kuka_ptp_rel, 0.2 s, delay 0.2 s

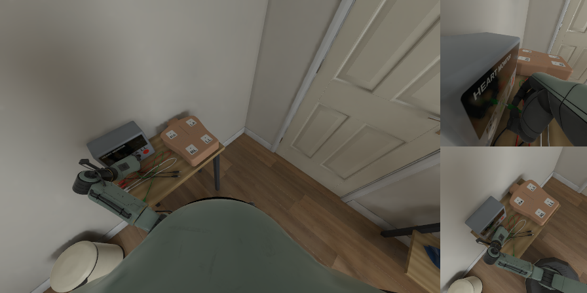R joints -62 26 86 -45 -98 109, 511 466 44, 36 30 -88, 64 -76 1, 0, tips 21 44 128, 25 66 131, 8 55 75, -14 51 67. Torso joints 557. Base. Camera 103 -3 749, 60 -2 -80, -3 -100 0

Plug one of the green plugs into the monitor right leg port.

PTP_REL {A1 -0.22, A2 -0.57, A3 0.12, A4 -0.67, A5 1.65, A6 1.80}
GRIP(0.3)
